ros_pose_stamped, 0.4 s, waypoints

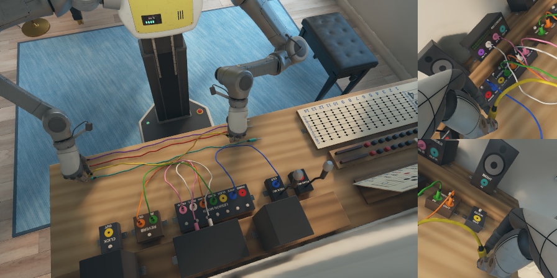R 525 -404 161, 4 7 -100, 99 -12 3, 1, tips 17 39 135, 18 63 137, 7 48 68, -11 47 60. L 536 149 219, -6 7 -100, -97 23 8, 2, tips 16 -38 135, 18 -63 135, 7 -49 68, -11 -47 60. Base. Camera 947 -97 1074, -44 16 -88, 28 96 4
right_pose: {position: {x: 0.5248, y: -0.4044, z: 0.1608}, orientation: {x: -0.749, y: -0.661, z: -0.036, w: 0.013}}
right_gripper: {position: 0.0005}
right_thumb: {thumb_x: 0.0166, thumb_y: 0.0387, thumb_z: 0.1346}
right_index: {index_x: 0.0175, index_y: 0.0626, index_z: 0.1365}
right_middle: {middle_x: 0.0072, middle_y: 0.0482, middle_z: 0.0680}
right_ring: {ring_x: -0.0106, ring_y: 0.0471, ring_z: 0.0601}
left_pose: {position: {x: 0.5359, y: 0.1486, z: 0.2189}, orientation: {x: 0.617, y: -0.786, z: -0.047, w: 0.002}}
left_gripper: {position: 0.0016}
left_thumb: {thumb_x: 0.0165, thumb_y: -0.0382, thumb_z: 0.1346}
left_index: {index_x: 0.0175, index_y: -0.0634, index_z: 0.1353}
left_middle: {middle_x: 0.0074, middle_y: -0.0486, middle_z: 0.0677}
left_ring: {ring_x: -0.0111, ring_y: -0.0469, ring_z: 0.0604}
base: {forward: 0.0000, left: 0.0000, turn_left: 0.000}

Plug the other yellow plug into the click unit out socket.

right_pose: {position: {x: 0.6196, y: -0.4009, z: 0.1608}, orientation: {x: -0.750, y: -0.634, z: -0.150, w: 0.116}}
right_gripper: {position: 0.0000}
right_thumb: {thumb_x: 0.0186, thumb_y: 0.0588, thumb_z: 0.1275}
right_index: {index_x: 0.0209, index_y: 0.0415, index_z: 0.1283}
right_ring: {ring_x: -0.0106, ring_y: 0.0472, ring_z: 0.0602}
left_pose: {position: {x: 0.6138, y: 0.0945, z: 0.2189}, orientation: {x: 0.583, y: -0.805, z: 0.041, w: 0.103}}
left_gripper: {position: 0.0004}
left_thumb: {thumb_x: 0.0175, thumb_y: -0.0545, thumb_z: 0.1286}
left_index: {index_x: 0.0202, index_y: -0.0473, index_z: 0.1295}
left_middle: {middle_x: 0.0074, middle_y: -0.0486, middle_z: 0.0676}
left_ring: {ring_x: -0.0111, ring_y: -0.0470, ring_z: 0.0604}
base: {forward: 0.0000, left: -0.0001, turn_left: -0.001}
